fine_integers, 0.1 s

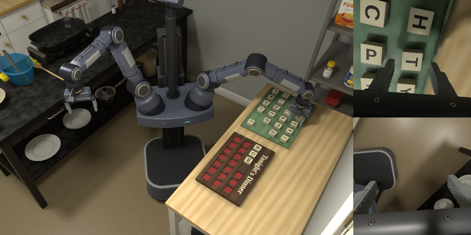R 311 -465 299, 0 0 -100, 0 -100 0, 110. L 306 653 53, 0 0 -100, 62 78 0, 54. Base. Camera 1422 -132 1338, -69 7 -72, 12 99 -2
31135,-46452,29891,-31407,-2,25,11000,30636,65310,5300,10320,29651,46,5394,0,0,0

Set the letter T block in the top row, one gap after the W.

31152,-46423,29892,-31403,-2,18,11000,30555,65276,3508,10274,29675,32,5394,0,-3,2
